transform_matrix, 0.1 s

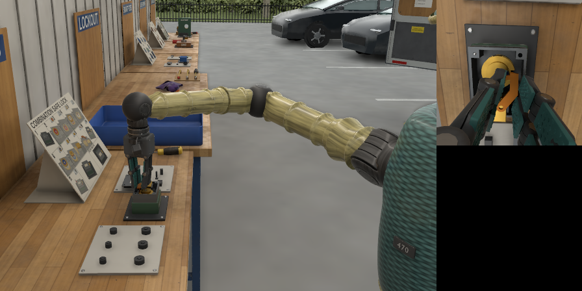R 617 -638 96, -1 0 -100, 78 -62 0, 20. Base. Camera 961 608 660, -41 -85 -33, -90 43 2
matrix: 0.621 0.784 -0.006 0.617 0.784 -0.621 -0.002 -0.638 -0.005 -0.004 -1.000 0.096; gripper: 0.020
base: 0.000 0.000 0.000

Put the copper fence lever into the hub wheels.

matrix: 0.621 0.784 -0.007 0.617 0.784 -0.621 -0.003 -0.638 -0.007 -0.004 -1.000 0.095; gripper: 0.015
